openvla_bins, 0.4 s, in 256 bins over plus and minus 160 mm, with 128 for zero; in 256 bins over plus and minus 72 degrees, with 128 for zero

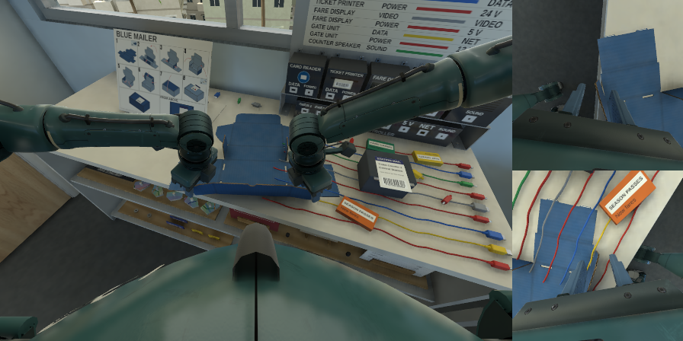R 142 51 534, 24 56 80, 37 71 -61, 43. L -161 39 544, -24 53 81, 45 -68 58, 45. Base. Head 0 50. Camera 1257, 0 -64 -77

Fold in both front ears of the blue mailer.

128 129 130 128 128 128 36 128 128 130 128 128 128 37 128 128 128 128 128
